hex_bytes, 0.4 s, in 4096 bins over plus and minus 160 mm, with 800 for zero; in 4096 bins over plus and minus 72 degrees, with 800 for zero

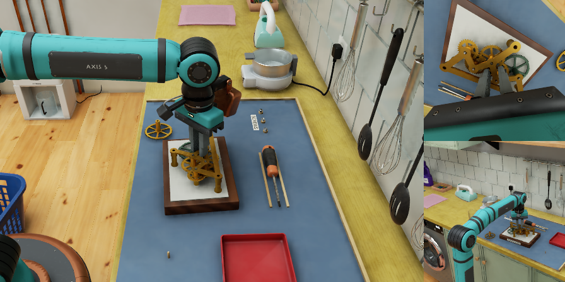R -26 595 751, 0 100 0, -73 0 69, 17. Camera 694, 0 61 80, 100 -1 0

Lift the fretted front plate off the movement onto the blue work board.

8057FD7FA800800800E7D
